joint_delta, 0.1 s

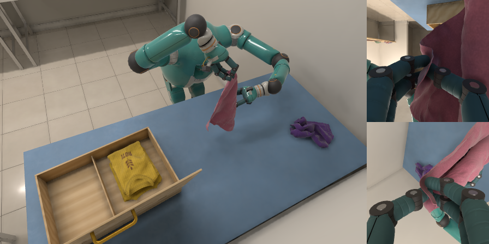R joints 143 80 -64 84 -62 88 21, 527 -184 483, 44 51 -74, -72 -30 -63, 0, tips 0 -2 141, 12 4 144, -12 4 144. L joints 103 46 -57 87 -37 56 28, 481 -114 253, -32 -90 -31, 94 -34 2, 0, tips 0 3 142, 12 -5 144, -12 -5 144. Torso joints 385. Base. Camera 946 -669 1030, -48 32 -82, 49 87 5

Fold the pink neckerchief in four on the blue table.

R506502495509492507525500t500519488i500484491m500485492 L526534486524480502532500t500480487i500515492m500517491 B500500500
